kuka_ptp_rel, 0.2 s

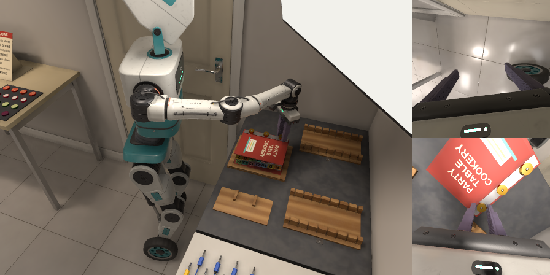R joints 85 -2 -87 38 -95 88 -163, 600 -32 918, 0 0 -100, -40 92 0, 31. L joints -24 20 -50 32 35 -17 -70, -180 325 394, -34 0 -94, 94 3 -34, 128. Torso joints 386. Base. Camera 359 -1116 1860, -7 74 -67, 100 8 -2

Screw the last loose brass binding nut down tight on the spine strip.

R: PTP_REL {A1 0.01, A2 0.14, A3 -0.12, A4 0.46, A5 -0.09, A6 -0.15, A7 -2.07}
R: GRIP(0.0)
L: PTP_REL {A1 0.02, A2 0.00, A3 -0.02, A4 -0.03, A5 0.07, A6 0.01, A7 -0.05}
